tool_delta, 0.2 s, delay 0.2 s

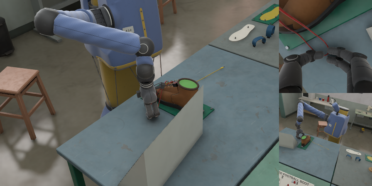R -50 1101 1340, 1 99 14, 29 13 -95, 7, tips 0 -15 159, 15 14 160, -15 14 160. Base. Camera 1911, -5 59 80, 100 9 0

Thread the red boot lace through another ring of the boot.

R501498488500500500501t500500500i500500500m500500500 B500500500
